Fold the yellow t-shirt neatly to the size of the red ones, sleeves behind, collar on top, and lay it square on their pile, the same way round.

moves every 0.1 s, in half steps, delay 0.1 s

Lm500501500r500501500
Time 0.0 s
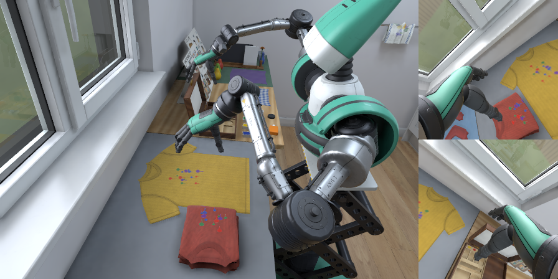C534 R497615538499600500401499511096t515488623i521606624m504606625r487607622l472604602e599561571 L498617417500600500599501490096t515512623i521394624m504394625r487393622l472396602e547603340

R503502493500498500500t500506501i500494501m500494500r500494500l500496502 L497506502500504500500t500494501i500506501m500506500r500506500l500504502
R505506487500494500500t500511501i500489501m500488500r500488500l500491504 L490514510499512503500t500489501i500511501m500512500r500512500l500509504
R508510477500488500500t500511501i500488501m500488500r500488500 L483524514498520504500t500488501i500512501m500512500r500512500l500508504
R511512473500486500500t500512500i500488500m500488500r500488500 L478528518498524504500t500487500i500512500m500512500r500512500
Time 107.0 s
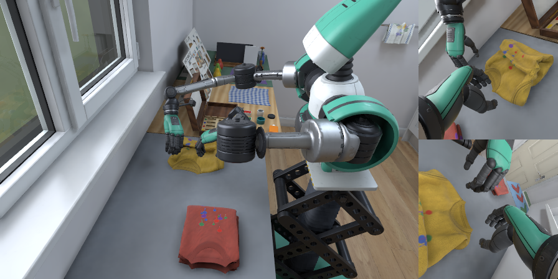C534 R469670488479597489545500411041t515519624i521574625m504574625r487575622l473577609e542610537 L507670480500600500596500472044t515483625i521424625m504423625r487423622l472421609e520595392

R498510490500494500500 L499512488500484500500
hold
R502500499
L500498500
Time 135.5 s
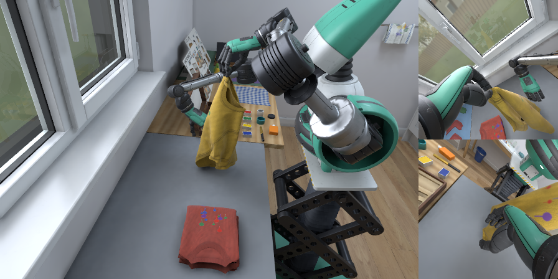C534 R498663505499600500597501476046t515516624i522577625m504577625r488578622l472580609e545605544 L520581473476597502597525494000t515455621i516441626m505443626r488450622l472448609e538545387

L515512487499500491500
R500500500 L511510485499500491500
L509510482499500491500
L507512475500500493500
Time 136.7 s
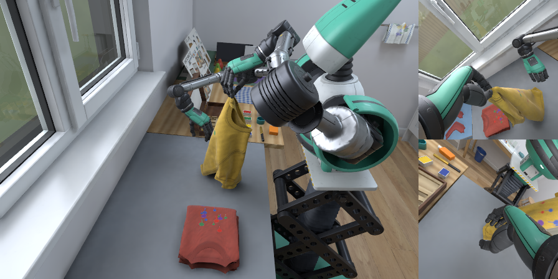C534 R497663506499600500597501476046t515516624i522577625m504577625r488578622l472580609e545605544 L522592453488599501599512495000t515456621i516441626m505443626r488450622l472448609e537554367

L474542445499500498500e510538437
L473544443499500498500e514540439
L474546445
L474548448501500497500
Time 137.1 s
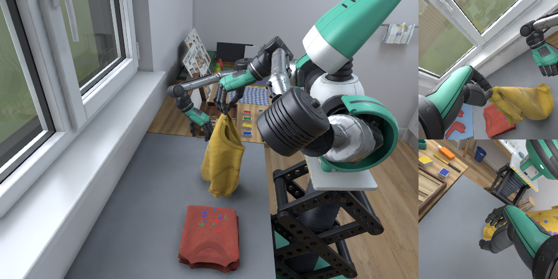C534 R497663505499600500597501476046t515516624i522577625m504577625r488578622l472580609e545605544 L516601442489599501599511494000t515456621i516441626m505443626r488450622l472448609e540562355

L473550451
L473550451
L471550452
L473552453
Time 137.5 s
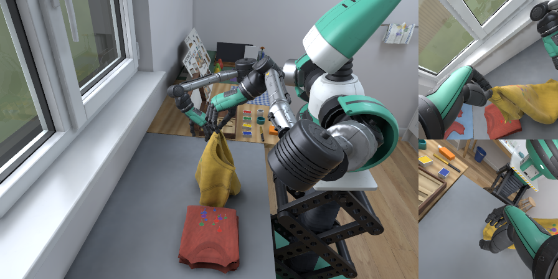C534 R497663505499600500597501476046t515516624i522577625m504577625r488578622l472580609e545605544 L510612432490600501599510494000t515456621i516441626m505443626r488450622l472448609e545572344

L472550456
L474548459
L474546462
L477542467
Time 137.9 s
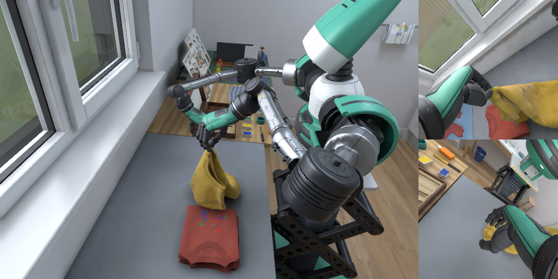C534 R497663505499600500597501476046t515516624i522577625m504577625r488578622l472580609e545605544 L505622423490600501599510494000t515456621i516441626m505443626r488450622l472448609e551580337

L480536470
L487522482
L495508493
hold
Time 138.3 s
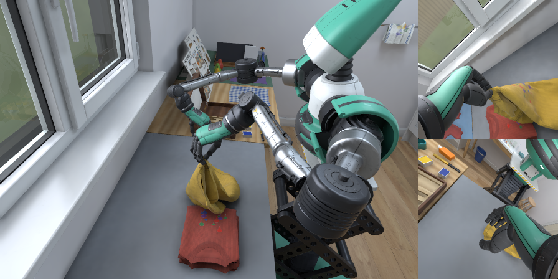C534 R497663505499600500597501476046t515516624i522577625m504577625r488578622l472580609e545605544 L502627419490600501599510494000t515456621i516441626m505443626r488450622l472448609e554583334

hold
hold
hold
hold
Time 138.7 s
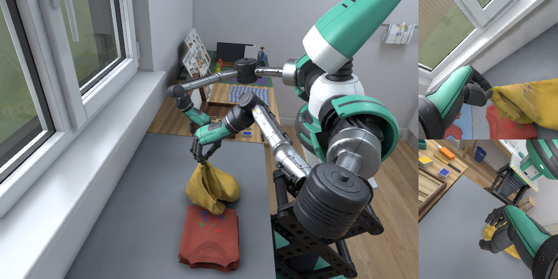C534 R497663506499600500597501476046t515516624i522577625m504577625r488578622l472580609e545605544 L502627419490600501599510495000t515456621i516441626m505443626r488450622l472448609e554583334

hold
hold
hold
hold
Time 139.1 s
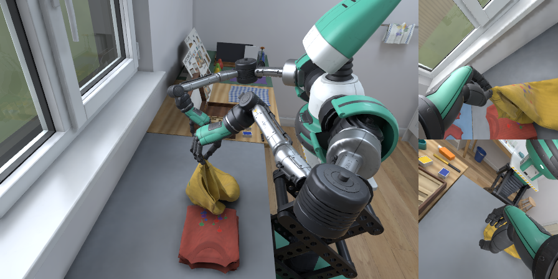C534 R497663505499600500597501476046t515516624i522577625m504577625r488578622l472580609e545605544 L502627419490599501599510495000t515456621i516441626m505443626r488450622l472448609e554583334

hold
hold
hold
hold
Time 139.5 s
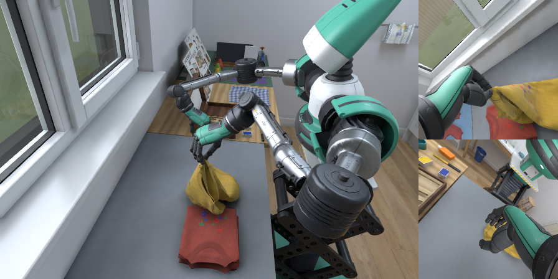C534 R497663505499600500597501476046t515516624i522577625m504577625r488578622l472580609e545605543 L502627419490599501599510495000t515456621i516441626m505443626r488450622l472448609e554583334

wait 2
L498498501
R506498501499504498500 L494488509500504500500
R512498499499508498500 L488476518499506503500
R516498501498512501500 L483468524499508503500
R517498500498514501500 L479466529499508503500
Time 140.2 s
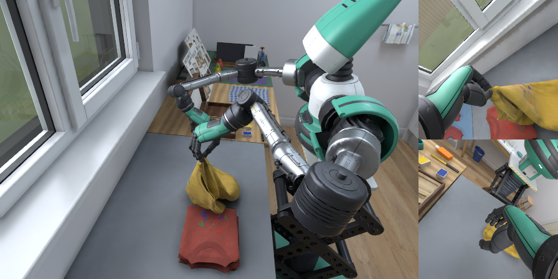C534 R499663505500600500596500471046t515516624i522577625m504577625r488578622l472580609e546605546 L500623422489599501599511491000t515456621i516441626m505443626r488450622l472448609e551582336

R517498500498514501500 L476464531499510503500
R519498499497514499500 L473462535499510503500
R520498501497516499500 L472464537499512503500
R522498500497518499500e521496527 L470464540499512503500
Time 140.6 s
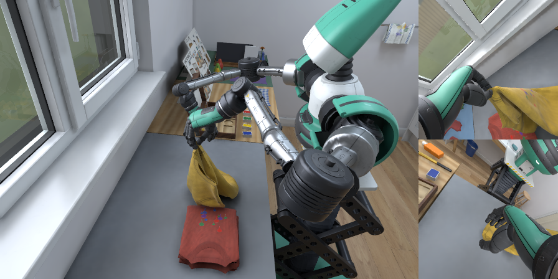C534 R503663505499600499592500461046t515516624i522577625m504577625r488578622l472580609e550606551 L494616429487599501598513484000t515456621i516441626m505443626r488450622l472448609e546578341

R522498500498518501500 L468468542499512503500
R522498500498520501500 L466474546499514503500
R523498498497520499500 L463480548499516506500e473484535
R522498497497520499500 L462482551499516506500
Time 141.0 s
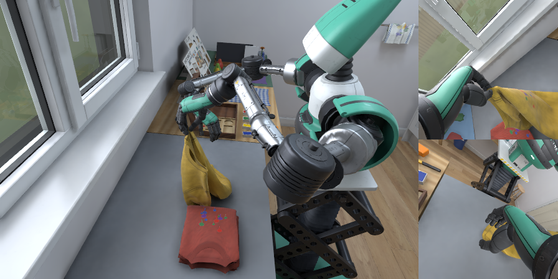C534 R507663505498600498587500450046t515516624i522577625m504577625r488578622l472580609e555606556 L488611437486599501596514475000t515455621i516441626m505443626r488450622l472448609e540575349

R522500497498520501500 L460484552499516506500
R520498498497522502500 L458484556499518506500
R520500498497524502500 L457490554497518507500
R522498497497524502500 L458492551497518507500
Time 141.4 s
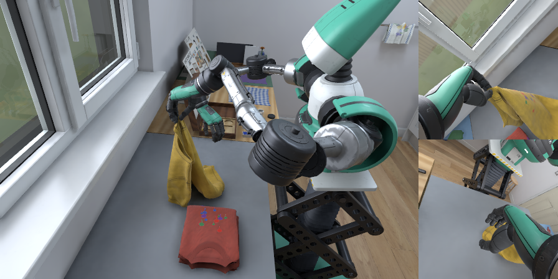C534 R511663504497600496578500438046t515516624i522577625m504577625r488578622l472580609e561606562 L479608448483599502592517464000t515456621i516441626m505443626r488450622l472448609e534574357

R520500494497522502500 L459494546497518507500
R519500492497522502500e529492521 L460494540499518506500
R516500489498524504500 L461500535499518506500
R518498487498524504500 L463508531499516506500
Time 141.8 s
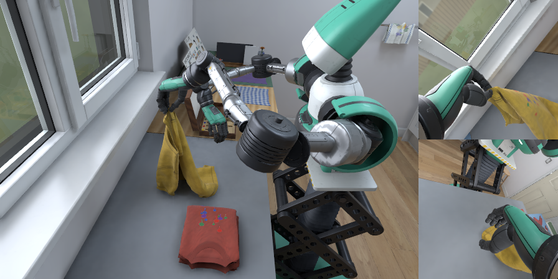C534 R515662503494600495565500424046t515516624i522577625m504577625r488578622l472580609e567605566 L470607458479598502585519451000t515456621i516442626m505443626r488450622l472448609e529574365

R517502486497522502500 L467516526497514507500
R515500487497520502500 L467518523497514507500e489506522
R513500486498520504500 L468522520498514504500
R513500486498518504500 L470524516498512504500
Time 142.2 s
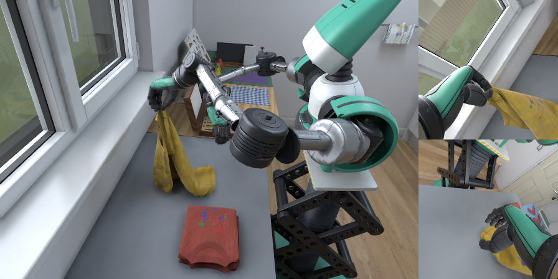C534 R518663500492600495555500416046t515516624i522577625m504577625r488578622l472580609e572605569 L463610463476597502579521443000t515456621i516442626m505443626r488450622l472448609e527576369

R511502488498518504500 L474528515498512504500
R510500486497516502500 L476526512499510503500
R508500487497514502500 L480524509499510503500
R508500490498512501500 L483522507499508503500
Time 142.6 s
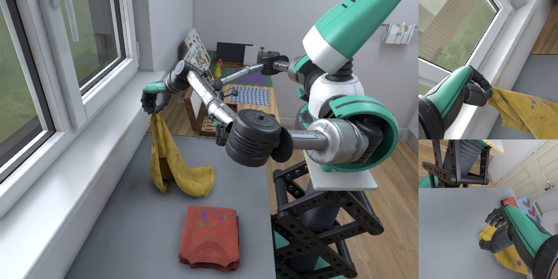C534 R520663497489599494544500410046t515516624i522577625m504577625r488578622l472580609e576605571 L458616465475597503574521437000t515456621i516442626m505443626r488450622l472448609e525579372

L490514502
L496504501
hold
hold
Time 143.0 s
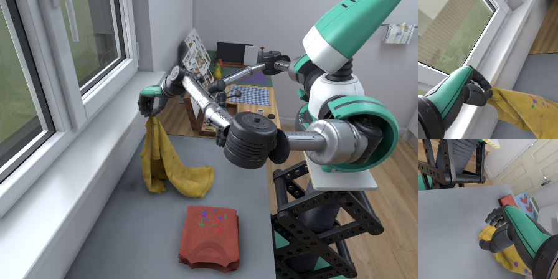C534 R520663497488599494540500408046t515516624i522577625m504577625r488578622l472580609e577605571 L456618466474596503572522434000t515456621i516442626m505443626r488450622l472448609e525580373

hold
hold
hold
hold
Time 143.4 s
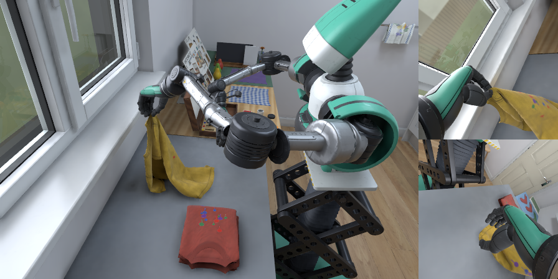C534 R520663497488599494540500408046t515516624i522577625m504577625r488578622l472580609e577605571 L456618466474596503572522434000t515456621i516442626m505443626r488450622l472448609e525580373

hold
hold
hold
hold
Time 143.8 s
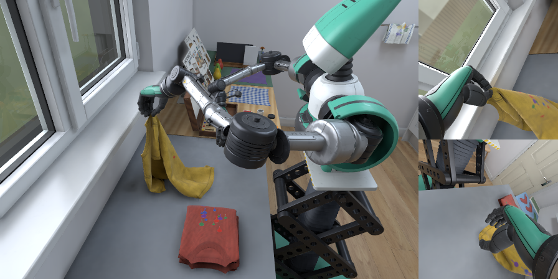C534 R520663497488599494540500408046t515516624i522577625m504577625r488578622l472580609e577605571 L456618466474596503572522434000t515456621i516442626m505443626r488450622l472448609e525580373

hold
hold
hold
hold
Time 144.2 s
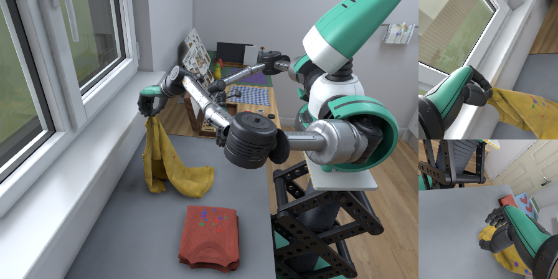C534 R520663497488599494540500408046t515516624i522577625m504577625r488578622l472580609e577605571 L456618466474596503572522434000t515456621i516442626m505443626r488450622l472448609e525580373

hold
hold
R493500483500504500500t500499500i499501500m500501500r500501500l500501500
R486502466500508500500
R481502455500512500500i500501500
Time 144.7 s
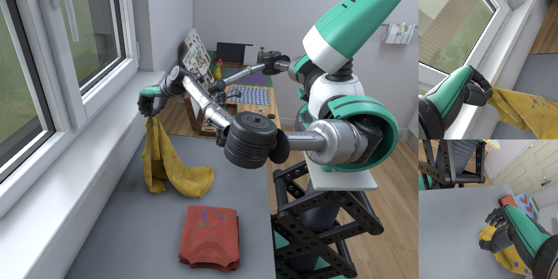C534 R519663493488599495538500407047t515516624i521578625m504578625r488578622l472581609e575605570 L456618466474596503572522434000t515456621i516442626m505443626r488450622l472448609e525580373

R477504450500514500500
R474504445502514499500
R473506441502516499500e456504472
R473508436500518500500
